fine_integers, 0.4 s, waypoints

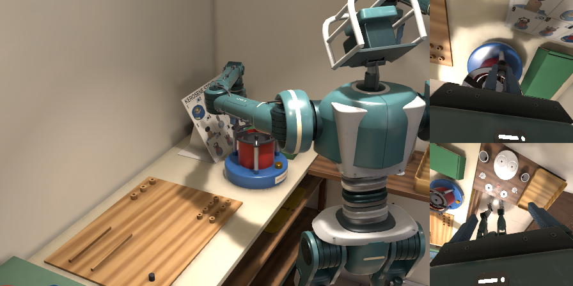R 524 -243 517, 0 0 -100, 0 -100 0, 110. L 598 295 216, 0 2 -100, 81 -58 -1, 17. Base. Camera -1281 575 1101, 88 -9 -46, -12 -99 -3
52413,-24253,51697,-31413,2,-5,11000,59828,29537,21646,-27839,-14260,-117,1683,0,0,0

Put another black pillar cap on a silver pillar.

52418,-24251,51648,-31412,8,-2,11000,59851,29518,20313,-27945,-14167,37,3183,9,-15,-4
